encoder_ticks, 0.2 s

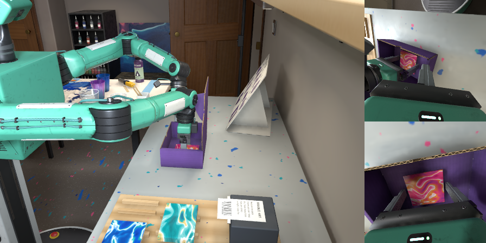R joints 90 -4 -100 66 -86 81 -111, 621 132 17, 0 -1 -100, 0 100 -1, 106. L joints 106 60 -113 104 119 -61 35, 570 258 87, 1 -47 -88, -2 88 -47, 0. Torso joints 575. Base. Camera 749 -879 598, -12 90 -41, 99 13 -2
3075,2003,911,2793,1069,2972,787,106,3256,2725,763,3231,3399,1349,2451,0,575,0,0,2048

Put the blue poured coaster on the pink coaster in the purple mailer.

3076,2001,912,2790,1070,2973,786,106,3252,2723,760,3230,3395,1352,2452,0,575,0,0,2048
